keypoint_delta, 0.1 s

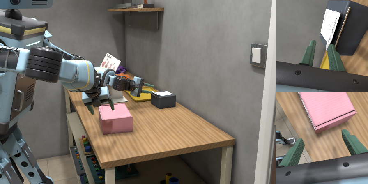R -168 430 1273, 17 81 56, 98 -19 -2, 84. L 72 468 1755, 89 27 38, -25 96 -11, 28. Base. Camera 572, 0 27 96, 100 2 0

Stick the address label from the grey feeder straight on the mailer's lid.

R500500500500500500500500500 L503500500 B500500500
